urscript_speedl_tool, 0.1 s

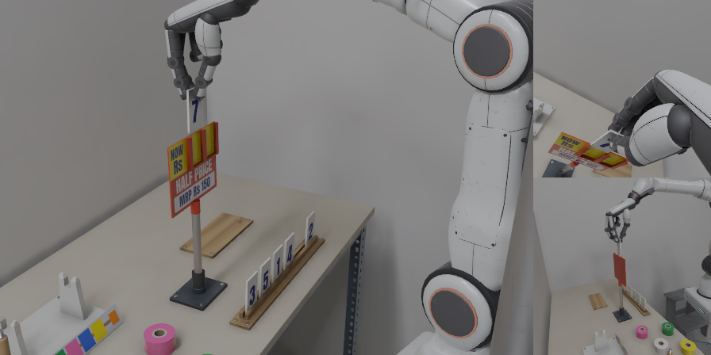R -132 330 1129, -8 100 3, -83 -8 55, 0, tips 21 54 176, 33 72 178, 9 76 178, -14 61 79, -31 60 72. Base. Camera 771, 0 41 91, 100 -1 0

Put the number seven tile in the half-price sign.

speedl(in_tool([0.001, 0.008, 0.018, 0.03, -0.08, 0.00]), a=5)
rq_move(254)
set_thumb([0.000, 0.000, 0.000])
set_index([0.000, 0.000, 0.000])
set_middle([0.000, 0.000, 0.000])
set_ring([0.000, 0.000, 0.000])
set_little([0.000, 0.000, 0.000])
set_base([0.000, 0.000, 0.00])
